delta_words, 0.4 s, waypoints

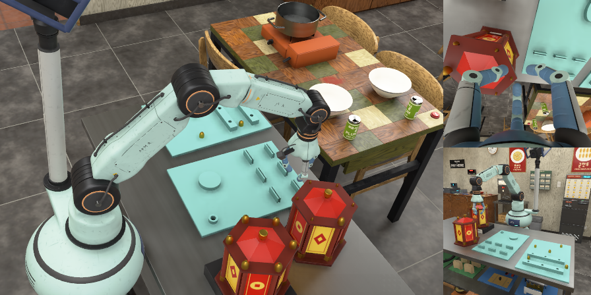R 321 1106 1073, 2 100 1, -8 -1 100, 36, tips 0 -26 146, 23 13 147, -22 13 147. Base. Camera 2186, 5 69 72, 100 -8 0

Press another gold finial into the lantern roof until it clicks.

R left 96 down 39 away 108 cw 4 tipleft 1 open 1t500500500i500500500m500500500 B500500500
